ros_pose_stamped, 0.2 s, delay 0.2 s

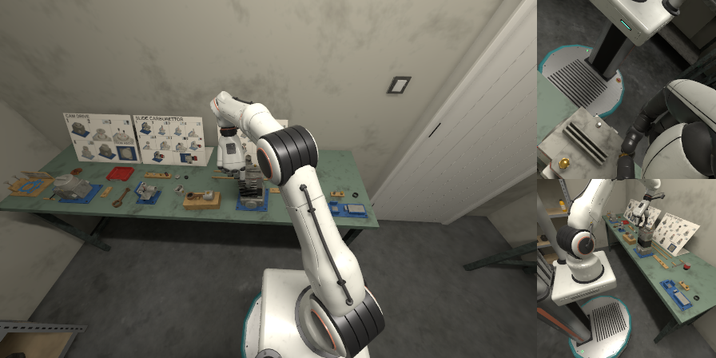R 554 312 1033, 19 2 -98, -96 -18 -19, 0, tips 24 53 155, 27 78 156, 9 64 89, -14 60 80, -31 59 72. Base. Head 3 49. Camera 18 161 1634, 65 3 -76, 5 -100 0
pose: {position: {x: 0.5542, y: 0.3120, z: 1.0329}, orientation: {x: -0.765, y: 0.637, z: -0.068, w: 0.069}}
gripper: {position: 0.0000}
thumb: {thumb_x: 0.0240, thumb_y: 0.0530, thumb_z: 0.1548}
index: {index_x: 0.0271, index_y: 0.0779, index_z: 0.1562}
middle: {middle_x: 0.0091, middle_y: 0.0638, middle_z: 0.0888}
ring: {ring_x: -0.0140, ring_y: 0.0601, ring_z: 0.0797}
little: {little_x: -0.0312, little_y: 0.0592, little_z: 0.0725}
base: {forward: 0.0000, left: 0.0000, turn_left: 0.000}
head: {pan: 0.053, tilt: 0.863}

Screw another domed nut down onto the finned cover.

pose: {position: {x: 0.5564, y: 0.3128, z: 1.0325}, orientation: {x: -0.730, y: 0.675, z: -0.073, w: 0.077}}
gripper: {position: 0.0003}
thumb: {thumb_x: 0.0266, thumb_y: 0.0636, thumb_z: 0.1502}
index: {index_x: 0.0288, index_y: 0.0667, index_z: 0.1513}
middle: {middle_x: 0.0091, middle_y: 0.0638, middle_z: 0.0887}
ring: {ring_x: -0.0146, ring_y: 0.0607, ring_z: 0.0790}
little: {little_x: -0.0303, little_y: 0.0592, little_z: 0.0728}
base: {forward: 0.0000, left: -0.0001, turn_left: 0.000}
